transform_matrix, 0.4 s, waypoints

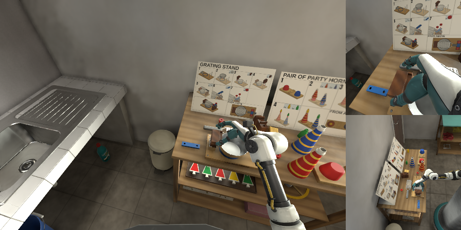R 518 -220 109, 18 68 -71, 97 -25 0, 88, tips 15 -5 125, 24 98 126, 6 99 125, -10 40 63, -22 39 56. Base. Head -1 43. Camera 90 -5 657, 71 -1 -70, -1 -100 0
matrix: 0.179 0.967 0.179 0.518 0.685 -0.253 0.683 -0.220 0.706 0.000 -0.708 0.109; gripper: 0.088; thumb: 0.015 -0.005 0.125; index: 0.024 0.098 0.126; middle: 0.006 0.099 0.125; ring: -0.010 0.040 0.063; little: -0.022 0.039 0.056
base: 0.000 0.000 0.000
head: -0.010 0.742

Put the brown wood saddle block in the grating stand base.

matrix: 0.063 0.995 0.073 0.564 0.782 -0.095 0.616 -0.232 0.620 0.018 -0.784 0.146; gripper: 0.091; thumb: 0.015 -0.008 0.124; index: 0.024 0.101 0.125; middle: 0.006 0.102 0.125; ring: -0.010 0.040 0.066; little: -0.022 0.039 0.059
base: 0.000 0.001 0.000
